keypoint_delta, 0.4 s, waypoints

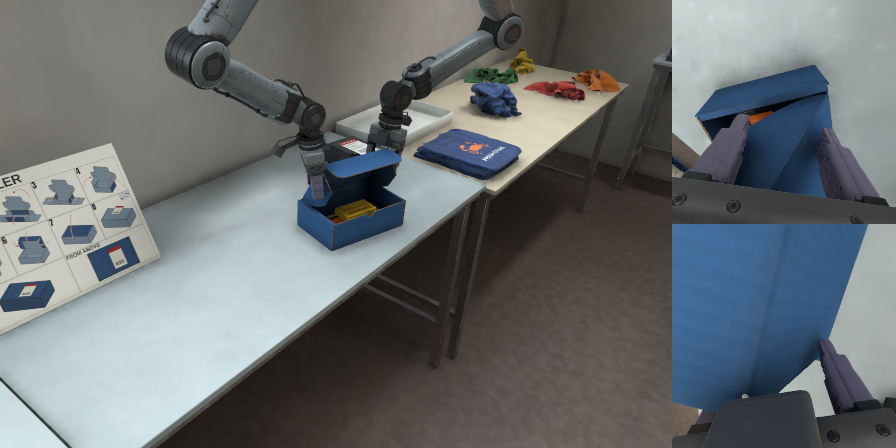R 161 677 1474, -12 99 -9, -88 -6 47, 66. L -19 676 1338, 12 99 9, -22 -6 97, 66. Base. Camera 818, 3 51 86, 100 -5 0

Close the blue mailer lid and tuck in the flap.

R514523499497499502505500497 L497524485502501495500499504 B500500500
